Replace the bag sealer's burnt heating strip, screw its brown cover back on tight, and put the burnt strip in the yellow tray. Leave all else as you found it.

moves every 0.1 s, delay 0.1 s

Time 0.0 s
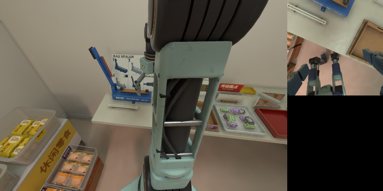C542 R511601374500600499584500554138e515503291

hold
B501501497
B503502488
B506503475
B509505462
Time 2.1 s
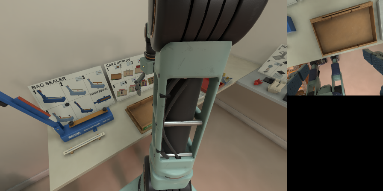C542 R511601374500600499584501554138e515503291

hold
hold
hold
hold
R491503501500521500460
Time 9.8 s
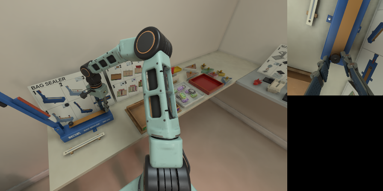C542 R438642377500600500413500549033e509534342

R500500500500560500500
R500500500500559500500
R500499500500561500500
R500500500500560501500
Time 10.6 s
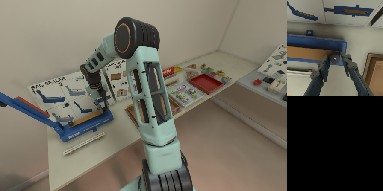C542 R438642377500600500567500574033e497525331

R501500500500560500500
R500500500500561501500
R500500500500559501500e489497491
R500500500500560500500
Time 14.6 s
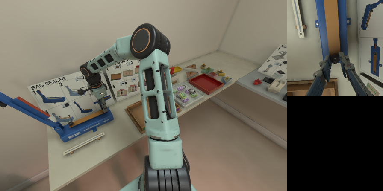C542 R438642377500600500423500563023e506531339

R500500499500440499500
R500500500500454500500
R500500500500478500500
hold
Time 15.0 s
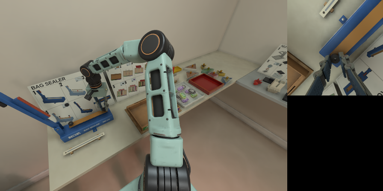C542 R437642377500600500400500494023e512537344

hold
R500500500500500500510
hold
hold
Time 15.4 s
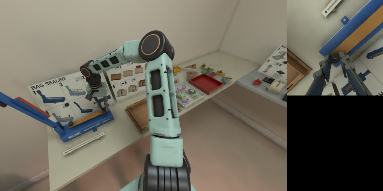C542 R437642377500600500400500492028e512537345

hold
R500500500500504500500
R500500500500525500500
R500500500500548500500
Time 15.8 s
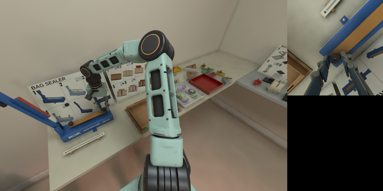C542 R437642377500600500400500499034e512537344

R500499500500558500500e488488488
R500499500500560501500
R500500500500559501500
R500500500500560500500
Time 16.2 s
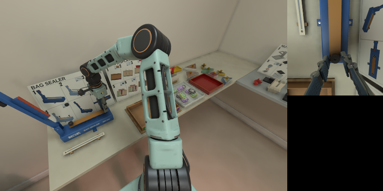C542 R438641377500600500434500575034e507531340

R500500500499560500500
R500500500500560500500e487492490
R500500500500560500500
R500500499500560501500
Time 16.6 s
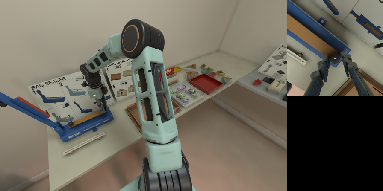C542 R438642377500600500517500598034e501527334

R500499500500560501500
R500500500500560500500
R499500501500560500500
R500500500500560500500
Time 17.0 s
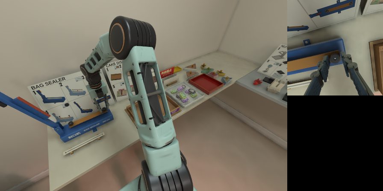C542 R437642377500600500588500548034e495524329

R501499500500560501500e489496491
R500500499500560501500
R501501500500560500500
R500500500500560500500
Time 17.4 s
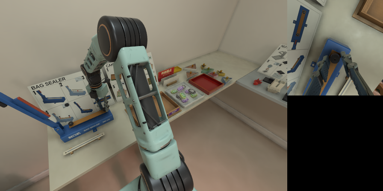C542 R438642377500600500592500461034e489522324

R500499500500560500500
R500500500500559501500
R500500500500560501500e490500492
R500500500500559500500
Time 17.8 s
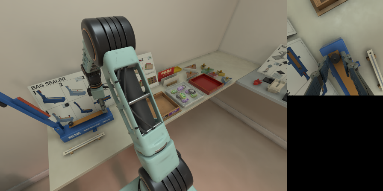C542 R438642377500600500526500404034e483522320

R500500500500559500500
R500501500500556500467
R500501500500535500500
R500500500500513500500
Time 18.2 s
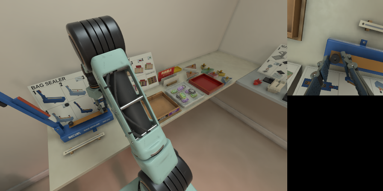C542 R438642377500600500447500415031e478522316

hold
hold
hold
R500499500500496500500
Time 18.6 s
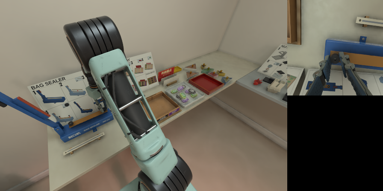C542 R438642377500600500443500418024e477522315

R500499500500475500500
R500499500500452500500
R500499500500442500500
R500499500500441500500e515499511
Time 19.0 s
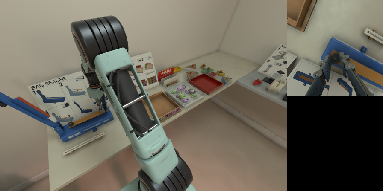C542 R438642377500600500499500400024e480522318

R500499500500440500500
R500499500500441500500
R500499500500441500500
R500499500500439500500
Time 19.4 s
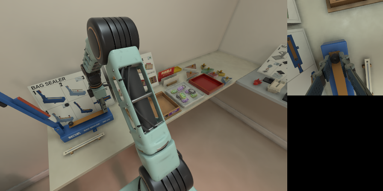C542 R438642377500600500569500427024e485522321

R500499500500439500500e516503511
R500499500500441499500
R500499500501441499500
R500499500500441500500
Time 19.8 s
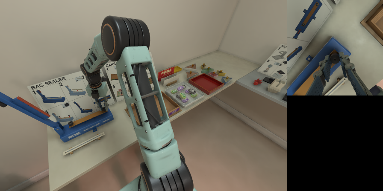C542 R438642377500600500598500521024e492523327

R500499500500441500500e515505512
R500499500500441499500
R500499500500440499500
R500499500500439500500
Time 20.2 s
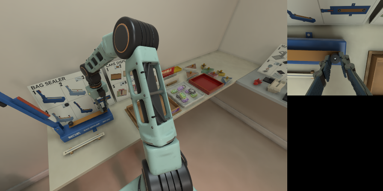C542 R438641377500600500555500583024e497525331

R500499500500439500500e517507513
R500499500500440500500
R500499500500440500500
R500499500500440500500
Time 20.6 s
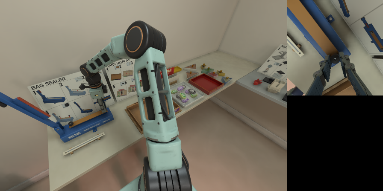C542 R438642377500600500458500591024e504529337

R500499500500440500500e516512513
R500499500500440500500
R500499500500441500500
R500499500500444500500
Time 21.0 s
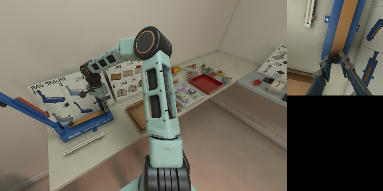C542 R438642377500600500403500525024e510535343

R500499500500464500500
hold
R500499500500498500500
hold
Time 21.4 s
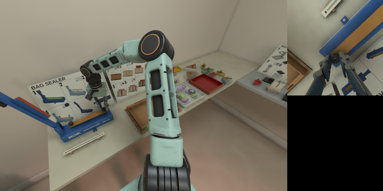C542 R438642377500600500400500493024e512537344

hold
R500499500500500500510
R500499500500500500509
hold
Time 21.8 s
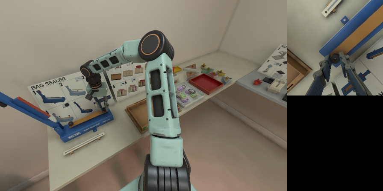C542 R437641377500600500400500492026e512537344

hold
R500500499500505500500
R500500499500525500500e496496496
R500501500500547500500
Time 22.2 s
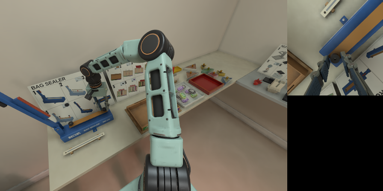C542 R437641377500600500400500508033e511536344

R500500500500558500500
R500499500500559500500
R500500500500560500500
R500500500500560501500e488490489
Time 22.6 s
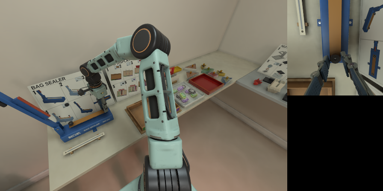C542 R438641377500600500434500575033e507531340

R500500500500560501500
R501500500500559500500
R500499500500560500500
R499499500500560500500
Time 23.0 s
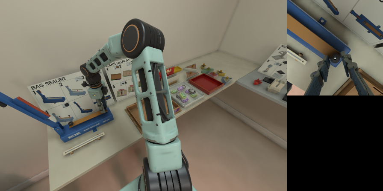C542 R438641377500600500529500596033e499526333

R500500500500559500500
R500500500500560501500e488495490
R500500500500561501500
R501500500500560500500
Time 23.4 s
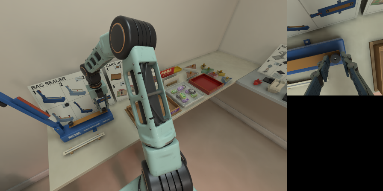C542 R438641377500600500588500548033e495524329

R500500500500559500500
R500500500500561501500
R500500500500560501500
R500500500500560500500e489499492
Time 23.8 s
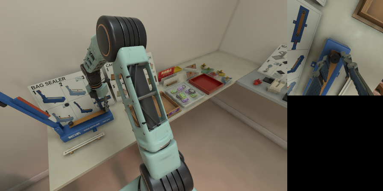C542 R438641377500600500587500451033e487522323

R500500500500560500500
R500500500500559500500
R500500500500560501500
R500500500500560501500
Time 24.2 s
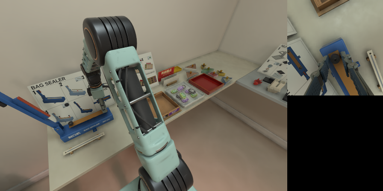C542 R438641377500600500516500401033e482521319

R501500500500560500500
R500500500500556500467
R499500500500535500500
R500500500500513500500
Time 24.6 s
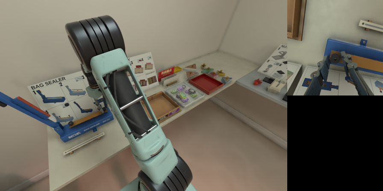C542 R438641377500600500447500415030e478522316

hold
hold
hold
R500500500500495500500
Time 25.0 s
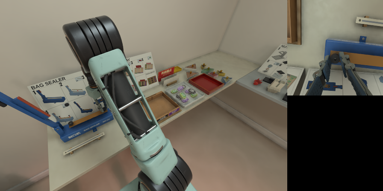C542 R438641377500600500443500418025e477522315

R500500500500475500500
R500500500500453500500e513499510
R500500500500441500500
R500500500500440499500
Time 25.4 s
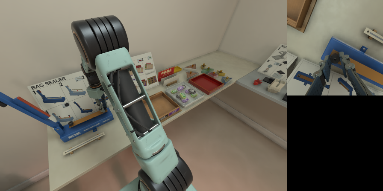C542 R438641377500600500488500401025e479522317

R500500500500441499500
R500500500500440500500
R500500500500439500500
R500500500500440500500e516502512
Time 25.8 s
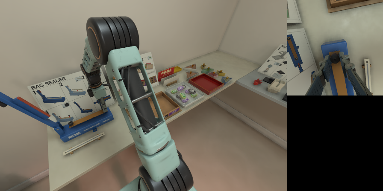C542 R438641377500600500570500428025e485522321

R500500500500441500500
R500500500500440500500
R500500500500439499500
R500500500500441499500
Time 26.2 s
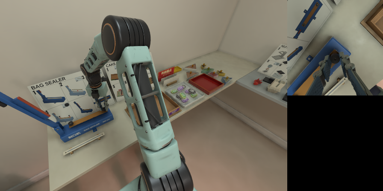C542 R438641377500600500600500510025e491523326

R500500500500440499500
R500500500500441499500e515506513
R500500500500441499500
R500500500500440500500
